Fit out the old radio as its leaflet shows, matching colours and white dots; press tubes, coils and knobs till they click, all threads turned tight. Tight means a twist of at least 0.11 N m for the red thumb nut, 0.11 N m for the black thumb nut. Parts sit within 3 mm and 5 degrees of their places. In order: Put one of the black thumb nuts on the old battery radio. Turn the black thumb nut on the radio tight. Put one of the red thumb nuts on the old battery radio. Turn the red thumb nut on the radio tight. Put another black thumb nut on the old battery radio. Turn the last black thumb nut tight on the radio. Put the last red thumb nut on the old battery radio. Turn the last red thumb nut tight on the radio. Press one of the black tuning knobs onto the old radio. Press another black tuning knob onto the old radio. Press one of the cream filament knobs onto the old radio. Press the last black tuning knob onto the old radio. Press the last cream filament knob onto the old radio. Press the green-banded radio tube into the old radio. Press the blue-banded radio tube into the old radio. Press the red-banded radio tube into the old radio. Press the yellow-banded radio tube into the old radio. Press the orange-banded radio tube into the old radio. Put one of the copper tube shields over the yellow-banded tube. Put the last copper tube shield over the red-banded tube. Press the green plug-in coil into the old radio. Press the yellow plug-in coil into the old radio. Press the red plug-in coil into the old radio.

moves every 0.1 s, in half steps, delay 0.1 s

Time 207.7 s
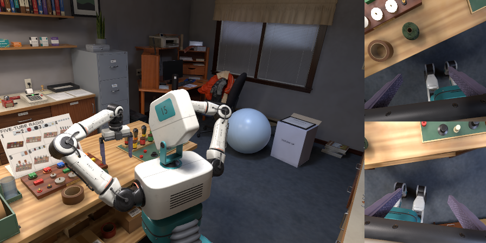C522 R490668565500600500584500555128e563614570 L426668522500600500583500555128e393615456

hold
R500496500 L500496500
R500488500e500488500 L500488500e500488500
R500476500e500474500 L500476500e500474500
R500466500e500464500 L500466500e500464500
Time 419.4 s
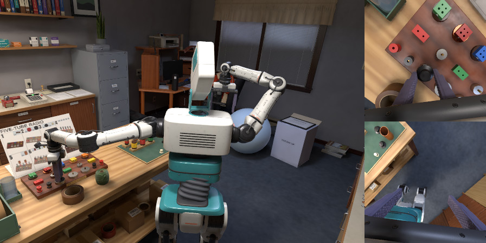C522 R568623604500600500600500494128e630571564 L341708534499600500479500598045e403628492

L502488502
L506462503
L524452518
L550464542
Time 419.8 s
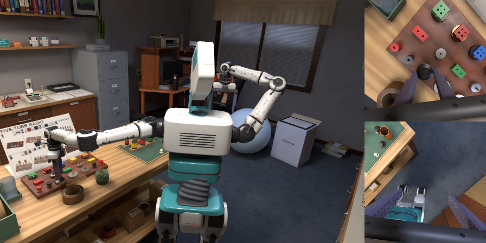C522 R568623604500600500600500494128e630571564 L341705534499600500479500598045e403627492

L570482560e507496489
L578494567e504502496
L579502569e498500502
L581504569e495498507
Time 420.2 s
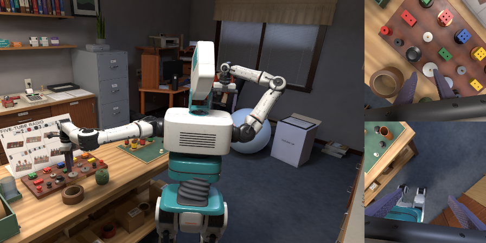C522 R568623604500600500600500494128e630570564 L355699546499600500479500598045e405624489

L581504571e489500515
L581504571e486502519
L583504569e480504528
L583502569
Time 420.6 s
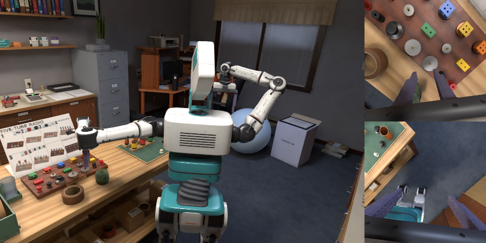C522 R568623604500600500600500494128e630571564 L373700561499600500479500598045e403624492

L581504569
L581504569
L581502571e470508563
L581502569e470512569
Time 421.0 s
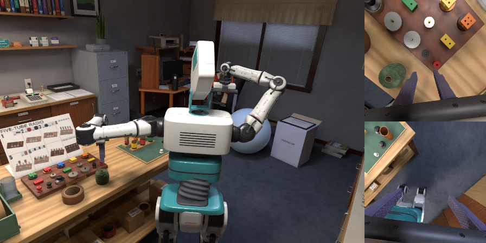C522 R568623604500600500600500494128e630570564 L391701577499600500479500598045e397624502

L581504569
L581504569
L581504569
L581502571
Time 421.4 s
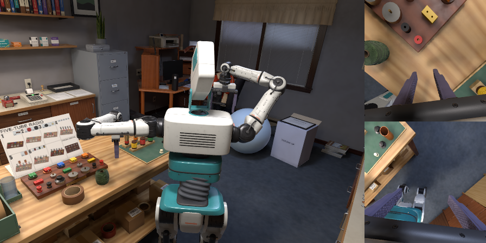C522 R568623604500600500600500494128e630570564 L409702592499600500479500598045e391625520

L581502571
L581502569
L581502569
L581502569
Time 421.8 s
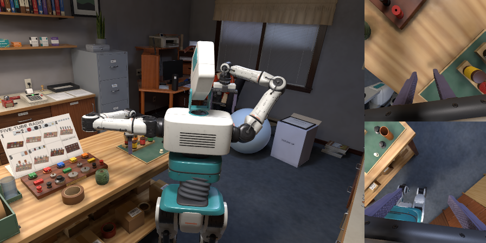C522 R568623604500600500600500494128e630570564 L427702607499600500479500598045e389626544

L581504569
L581504569e533500601
L581502569
L579500569
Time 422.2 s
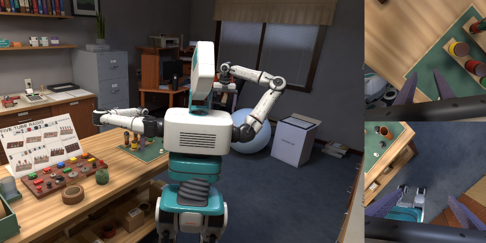C522 R568623604500600500600500494128e630570564 L445703622499600499479501598045e395627568

L581504569
L581504569
L581502569
L581502571
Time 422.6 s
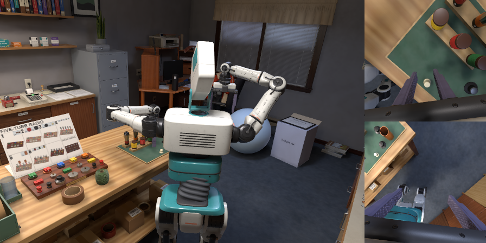C522 R568623604500600500600500494128e630570564 L463704638499600499479501598045e408628588

L579504569
L576508565
L559518551
L533532529
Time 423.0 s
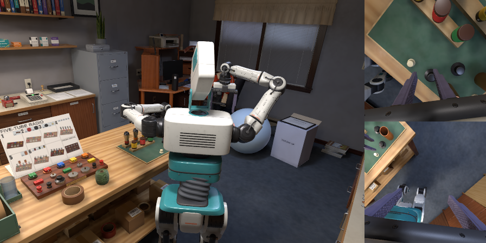C522 R568623604500600500600500494128e630570564 L481705653499600499479501598045e426630603

L511532513
hold
L498504502
L498500500
